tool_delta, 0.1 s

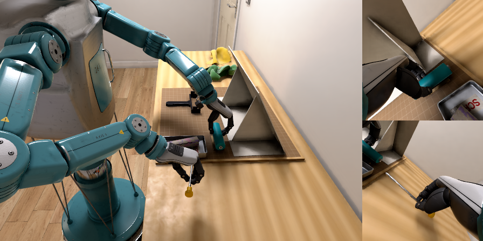R 26 536 458, 21 98 -2, 97 -21 -10, 1, tips 16 39 124, 22 55 126, 4 55 125. L 142 581 723, -12 99 -8, -99 -12 -4, 29, tips 15 -24 124, 21 -67 125, 4 -68 125. Camera 638, 0 59 81, 100 0 0

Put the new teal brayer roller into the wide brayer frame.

R525501502500500499499t501512496i499493498m501496498 L478507479500500500485t502478493i500513496m500507498
